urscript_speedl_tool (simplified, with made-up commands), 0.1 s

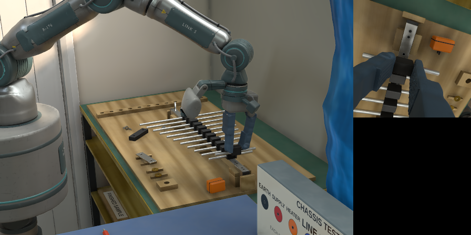R 117 597 1446, -8 100 -3, -94 -9 -34, 26. Base. Camera 707, -2 33 94, 100 5 0

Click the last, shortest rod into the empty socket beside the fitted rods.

speedl(in_tool([0.000, -0.002, 0.058, 0.09, 0.02, 0.00]), a=5)
rq_move(207)
set_base([0.000, 0.000, 0.00])
